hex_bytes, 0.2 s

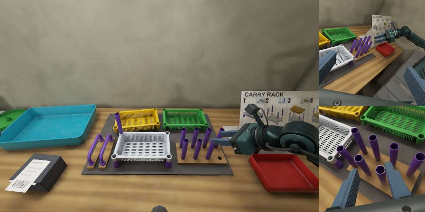R 220 382 327, -48 67 57, 76 0 65, 42. L -273 169 120, 83 25 49, 55 -22 -81, 110. Base. Head 0 36. Camera 1351, 0 59 81, 100 0 0

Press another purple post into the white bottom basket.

67B86D8A77E17F67FF9EE800800800800800800000800800800800800
